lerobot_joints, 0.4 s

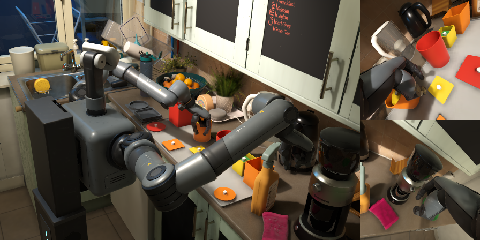R joints 102 132 -80 99 -88 82 -158, 401 -551 1215, 0 0 -100, 82 -57 0, 8, tips 17 29 123, 25 63 125, 6 44 75, -13 41 66. L joints 92 67 -92 122 66 -47 55, 566 47 1004, 0 -1 -100, -85 53 0, 8, tips 16 -29 123, 25 -63 125, 6 -44 75, -13 -40 67. Torso joints 635. Base. Camera -444 -1088 1826, 55 70 -45, 80 -60 4
{"right_j1.pos": 102.2, "right_j2.pos": 132.4, "right_j3.pos": -80.0, "right_j4.pos": 98.7, "right_j5.pos": -88.5, "right_j6.pos": 81.5, "right_j7.pos": -157.6, "right_grip.pos": 8, "right_thumb_x.pos": 17.1, "right_thumb_y.pos": 29.2, "right_thumb_z.pos": 123.3, "right_index_x.pos": 25.0, "right_index_y.pos": 63.3, "right_index_z.pos": 124.6, "right_middle_x.pos": 5.6, "right_middle_y.pos": 43.5, "right_middle_z.pos": 74.6, "right_ring_x.pos": -13.2, "right_ring_y.pos": 40.7, "right_ring_z.pos": 66.4, "left_j1.pos": 92.0, "left_j2.pos": 67.4, "left_j3.pos": -91.7, "left_j4.pos": 121.9, "left_j5.pos": 65.5, "left_j6.pos": -46.5, "left_j7.pos": 55.0, "left_grip.pos": 9, "left_thumb_x.pos": 16.4, "left_thumb_y.pos": -28.9, "left_thumb_z.pos": 123.3, "left_index_x.pos": 25.0, "left_index_y.pos": -63.5, "left_index_z.pos": 124.8, "left_middle_x.pos": 5.6, "left_middle_y.pos": -43.7, "left_middle_z.pos": 74.5, "left_ring_x.pos": -13.1, "left_ring_y.pos": -40.2, "left_ring_z.pos": 66.6, "t1.pos": 634.6, "forward.pos": 0.0, "left.pos": 0.0, "turn_left.pos": 0.0}

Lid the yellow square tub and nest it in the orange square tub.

{"right_j1.pos": 102.2, "right_j2.pos": 132.4, "right_j3.pos": -79.9, "right_j4.pos": 98.7, "right_j5.pos": -88.5, "right_j6.pos": 81.5, "right_j7.pos": -157.7, "right_grip.pos": 8, "right_thumb_x.pos": 17.2, "right_thumb_y.pos": 29.1, "right_thumb_z.pos": 123.3, "right_index_x.pos": 24.9, "right_index_y.pos": 63.0, "right_index_z.pos": 124.6, "right_middle_x.pos": 5.6, "right_middle_y.pos": 44.1, "right_middle_z.pos": 74.1, "right_ring_x.pos": -13.2, "right_ring_y.pos": 40.7, "right_ring_z.pos": 65.8, "left_j1.pos": 88.4, "left_j2.pos": 64.6, "left_j3.pos": -94.3, "left_j4.pos": 123.2, "left_j5.pos": 55.7, "left_j6.pos": -45.6, "left_j7.pos": 62.4, "left_grip.pos": 9, "left_thumb_x.pos": 16.6, "left_thumb_y.pos": -29.5, "left_thumb_z.pos": 123.3, "left_index_x.pos": 24.9, "left_index_y.pos": -63.6, "left_index_z.pos": 124.8, "left_middle_x.pos": 5.6, "left_middle_y.pos": -44.0, "left_middle_z.pos": 74.2, "left_ring_x.pos": -13.2, "left_ring_y.pos": -40.2, "left_ring_z.pos": 66.7, "t1.pos": 634.2, "forward.pos": 0.0, "left.pos": 0.0, "turn_left.pos": 0.0}
